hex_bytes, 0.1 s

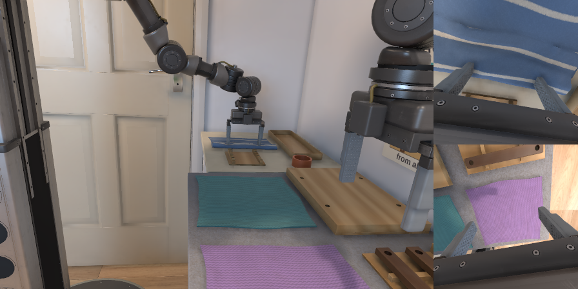R 208 155 319, 0 100 0, 15 0 -99, 110. L 120 310 1030, 0 100 0, 100 0 6, 108. Base. Camera 335, 2 30 95, 100 -5 0

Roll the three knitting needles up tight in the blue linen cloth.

8008008008008008000007687FD80080080080003A800800800
